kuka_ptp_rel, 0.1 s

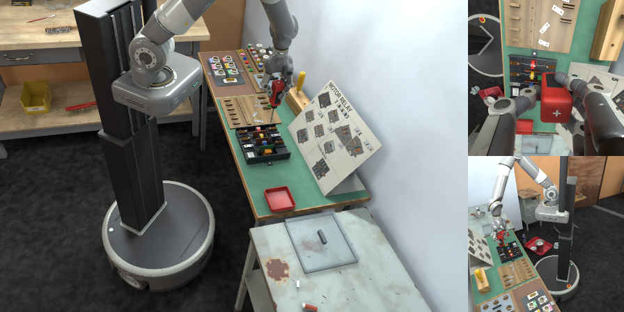R joints -17 34 38 117 -47 43 22, 381 367 248, 4 4 -100, 70 72 5, 35, tips 0 -18 179, 30 24 181, 0 40 183, -30 15 178. Torso joints 920. Base. Camera 702 -803 1081, -26 65 -72, 89 45 9

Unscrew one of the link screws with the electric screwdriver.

PTP_REL {A1 0.04, A2 -0.13, A3 -0.01, A4 0.30, A5 -0.01, A6 -0.29, A7 0.21}
GRIP(20.4)
